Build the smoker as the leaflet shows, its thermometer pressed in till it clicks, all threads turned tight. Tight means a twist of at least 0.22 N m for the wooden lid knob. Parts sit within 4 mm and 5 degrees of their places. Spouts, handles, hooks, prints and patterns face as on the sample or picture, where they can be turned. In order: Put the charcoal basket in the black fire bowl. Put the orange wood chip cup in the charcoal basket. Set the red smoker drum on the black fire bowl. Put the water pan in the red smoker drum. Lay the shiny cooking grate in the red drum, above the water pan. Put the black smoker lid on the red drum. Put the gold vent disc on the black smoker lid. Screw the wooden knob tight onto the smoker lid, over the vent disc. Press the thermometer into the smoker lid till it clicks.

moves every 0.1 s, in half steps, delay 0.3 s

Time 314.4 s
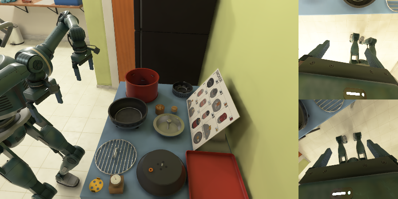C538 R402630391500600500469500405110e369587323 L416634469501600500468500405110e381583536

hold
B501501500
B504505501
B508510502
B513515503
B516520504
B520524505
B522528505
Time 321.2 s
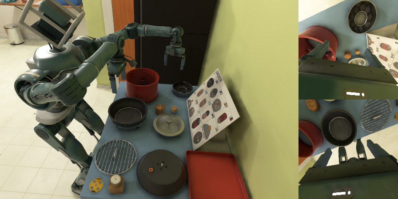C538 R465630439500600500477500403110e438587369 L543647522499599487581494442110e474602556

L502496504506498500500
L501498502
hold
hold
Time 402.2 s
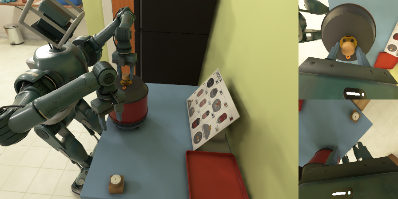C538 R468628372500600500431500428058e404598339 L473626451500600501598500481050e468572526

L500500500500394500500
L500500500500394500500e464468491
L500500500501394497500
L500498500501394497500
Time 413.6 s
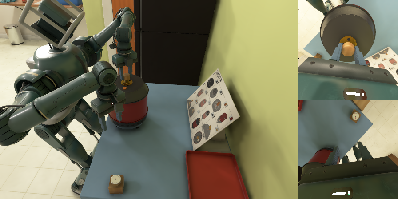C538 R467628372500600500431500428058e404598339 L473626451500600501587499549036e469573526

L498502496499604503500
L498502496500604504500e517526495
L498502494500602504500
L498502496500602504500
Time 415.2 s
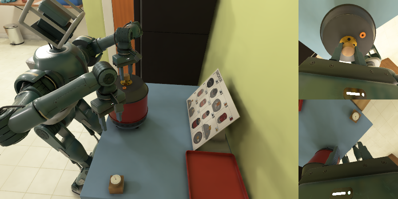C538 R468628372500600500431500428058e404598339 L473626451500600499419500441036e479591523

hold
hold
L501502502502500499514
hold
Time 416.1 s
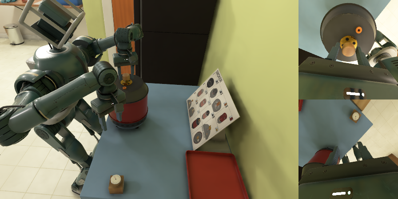C538 R468628372500600500431500428058e404598339 L473627451500600501403500474050e481593522

L500500500499398498500
L500500500500396500500e483468507
L500500500500398500500
L500500500499398498500
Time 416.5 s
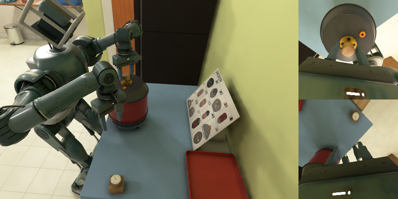C538 R468628372500600500431500428058e404598339 L473626451500600501417500444050e478588523

L500500500500398500500e482470503
L500500500500396500500
L500498500502396499500
L500500500502398499500
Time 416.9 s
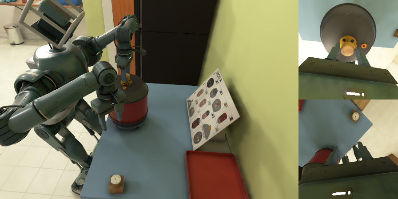C538 R468628372500600500431500428058e404598339 L473627451500600500489500401050e475582525

L500500500499398498500
L498500501499398498500
L498500501500398500500
L499500498500400500500
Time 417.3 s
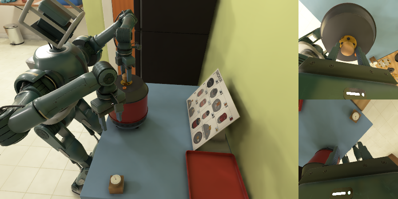C538 R468628372500600500431500428058e404598339 L473626451500600501563501422050e471575525

L499500498501398497500e472468495
L500500500501398497500
L500498500500398500500
L500500500500398500500e466468492
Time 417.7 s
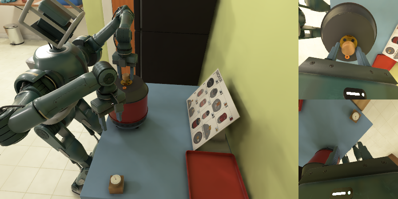C538 R468628372500600500431500428058e404598339 L473626451500600500599500488050e467570525

L500500500501396497500
L500500500501398497500
L500500500500398500500
L500500500500398500500
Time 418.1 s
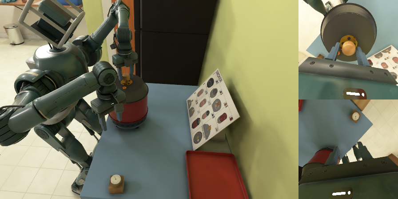C538 R468628372500600500431500428058e404598339 L473626451500600500579500561050e460563524

L500498500501398497500e479486491
L500498500501398497500e497498499
L500500500500398500500e501502502
L500502500500396500500e497498499
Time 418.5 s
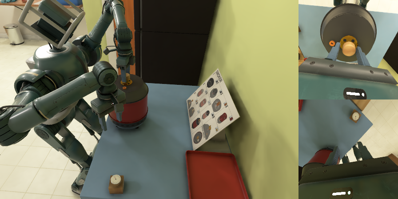C538 R468628372500600500431500428058e404598339 L473627451500600500523500597050e452557521

L500500500500398500500e497498499
L500500500502420499500
L500500500502462499500
hold
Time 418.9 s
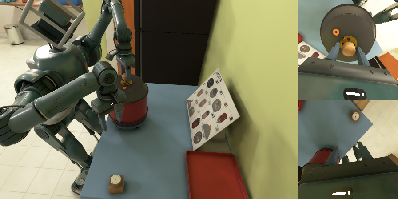C538 R468628372500600500431500428058e404598339 L473626450500600500440500580050e452557520

hold
L501500502500500500500
hold
L500500500
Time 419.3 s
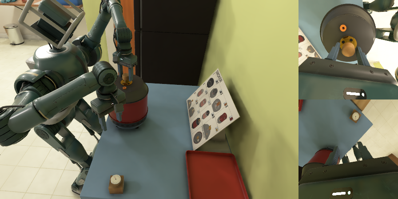C538 R468628372500600500431500428058e404598339 L473626450500600501415499553050e450556519

L500500500500500500460
L500500500500500500460
L500500500500500500460
L500500500500500500460
hold
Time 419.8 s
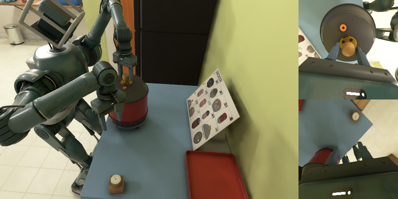C538 R468628372500600500431500428058e404598339 L473626450500600501415499553049e450556520

hold
L500500500498524501500
L500500500498566501500
L500500500498594501500
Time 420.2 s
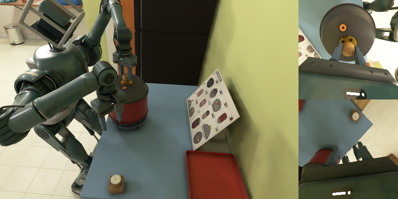C538 R468628372500600500431500428058e404598339 L473626451500600501415499553036e450556520

L502500499498602501500
L501500497499602503500
L501500497499602503500
L499500498499602503500
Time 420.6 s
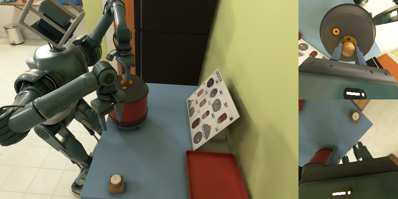C538 R468628372500600500431500428058e404598339 L473626451500600501453499588036e455559522

L501500497498602501500
L501500497498604501500e526528504
L500500496499604503500
L500500496499602503500
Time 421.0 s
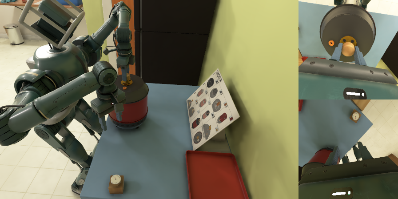C538 R468628372500600500431500428058e404598339 L473626451500600501528499596036e463567524

L500500496499602503500
L500500496499604503500e520528500
L500500496497604503500
L498500496497602503500
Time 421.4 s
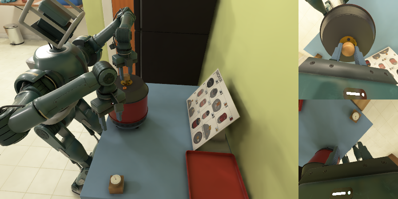C538 R468628372500600500431500428058e404598339 L473626451500600501582499557036e469573525

L498500494498602505500
L498500494500604504500e517526495
L498502494500604504500
L497502497500604504500
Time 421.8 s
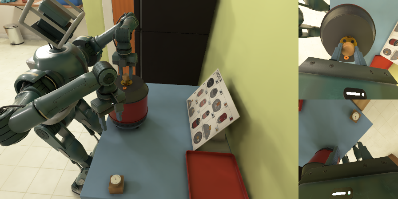C538 R468628372500600500431500428058e404598339 L473626451502600501598499482036e473579525

L497502497500604504500
L497502497502602504500e511524491
L497500497503602503500e505510491
L497500497503604503500e501500493
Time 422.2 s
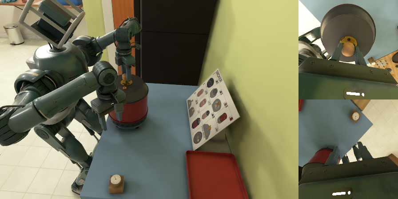C538 R468628372500600500431500428058e404598339 L474626451502600500557499418036e477586524

L497502499503604503500e501502493
L497502499503604503500e498498496
L497500499503604501500
L498500501503604501500e508514492
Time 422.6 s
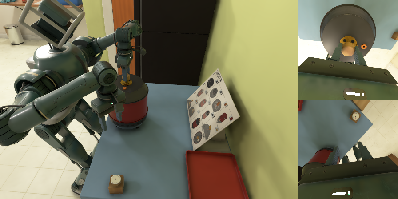C538 R468628372500600500431500428058e404597339 L474626451501600499483499401036e479589524

L498500501502604499500
L498500501502580499500
L500500500502538499500
hold
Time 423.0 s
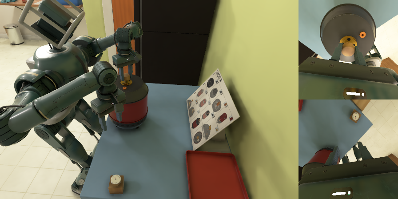C538 R468628372500600500431500428058e404598339 L473627451500600500419500442036e480591523

hold
L500500500500500500514
hold
hold
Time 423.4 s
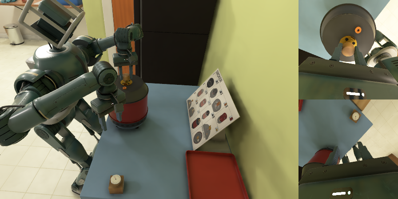C538 R468628372500600500431500428058e404597339 L473627451500600500403500475036e481593522

hold
L500500500502492499500
L500500500502456499500
L500500500500418500500e489476509
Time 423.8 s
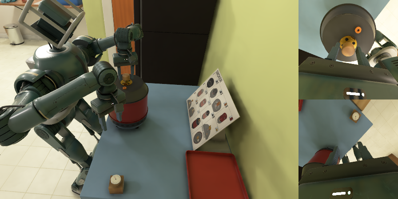C538 R468628372500600500431500428058e404597339 L473627451500600500403500475050e481593522

L500500500499400498500
L500500500499398498500
L500500500500398500500
L500500500500398500500e487472505
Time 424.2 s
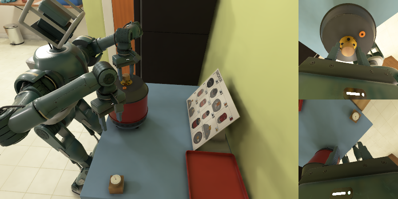C538 R468628372500600500431500428058e404598339 L473627451500600500422500437050e479591523

L500500500502396499500
L498500501502396499500
L500500500499398498500e483472505
L500498500499398498500
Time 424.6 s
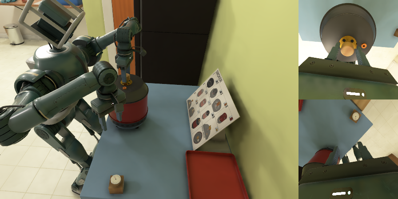C538 R468628372500600500431500428058e404597339 L473627451500600501488501401050e477585524

L500498500499398498500
L499500498500398500500e479470502
L500502500500396500500
L500500500501398497500
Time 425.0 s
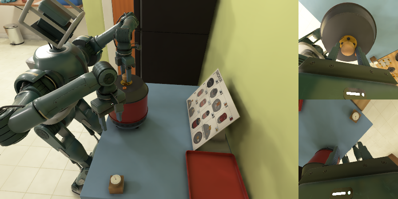C538 R467628372500600500431500428058e404598339 L473626451500600500562500421050e473579525

L498500501501398497500
L499500498500398500500e473468498
L500500500500396500500
L500498500499396498500
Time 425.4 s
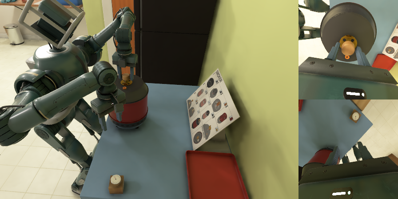C538 R468628372500600500431500428058e404598339 L473627450500600501599500487050e469573525

L500500500499398498500
L500500500502398499500e466468491
L500500500502398499500
L500498500499398498500
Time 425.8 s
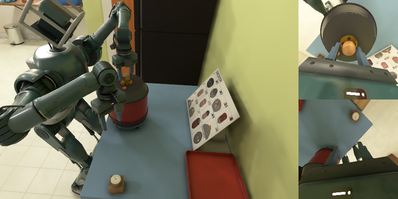C538 R468628372500600500431500428058e404597339 L473627450500600500579500561050e463566524

L500500500499396498500e460470487
L500500500500398500500e469478487
L500498500500398500500e484490494
L500500500502398499500e497498499
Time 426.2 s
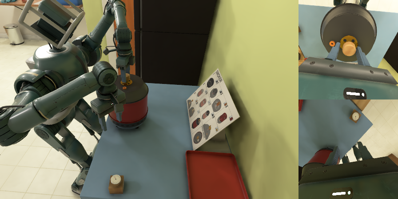C538 R467628372500600500431500428058e404598339 L473627450500600500523500597050e456560522

L500500500502398499500e502500499
L500500500500404500500e505504502
L500500500500440500500
Le503502501
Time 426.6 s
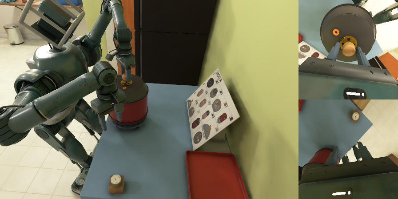C538 R468628372500600500431500428058e404598339 L473627450500600501440500580050e451557520

hold
L500500500500500500500
hold
L500500500500500500460
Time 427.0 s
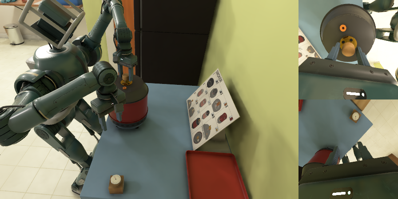C538 R468628372500600500431500428058e404598339 L473626450500600500416500554050e452557520

L500500500500500500460
L500500500500500500460
L500500500500500500462
L500500500500508500500
L500502500500546500500
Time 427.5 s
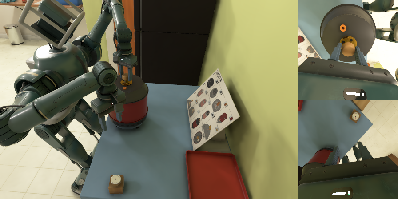C538 R468628372500600500431500428058e404598339 L473626450500600500415499553037e452557521

L500502500500588500500
L500502500498606501500
L502502499498610501500
L502502499499610503500
